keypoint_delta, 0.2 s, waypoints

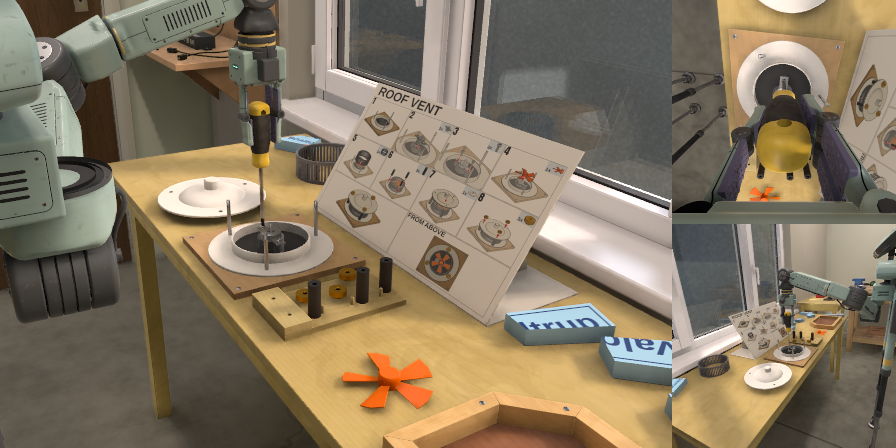R -130 344 1178, 0 100 1, 81 0 58, 35. Base. Camera 568, 0 40 92, 100 -1 0

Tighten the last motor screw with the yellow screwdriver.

R500503502499500522500501472 B500500500
